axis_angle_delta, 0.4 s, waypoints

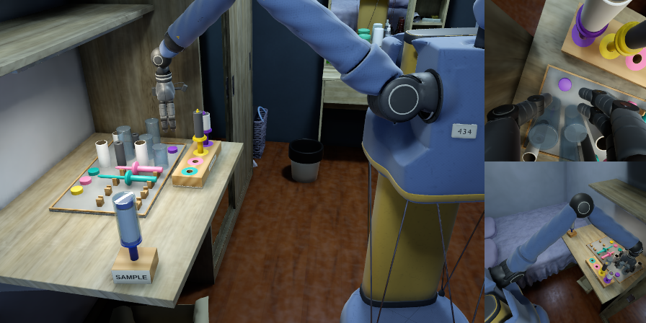R -316 -975 993, 0 1 -100, 99 12 0, 46, tips 0 -35 176, 15 33 178, -15 34 178. Base. Camera 1242 -714 1658, -88 1 -48, 3 100 -2

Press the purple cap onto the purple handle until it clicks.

position: -0.3 0.0 -6.1; rotation: 0.00 0.06 -1.00 9.7; gripper: 4.6; thumb: 0.0 0.0 0.0; index: 0.0 -0.1 0.0; middle: 0.0 0.0 0.0
base: 0.0 0.0 0.0
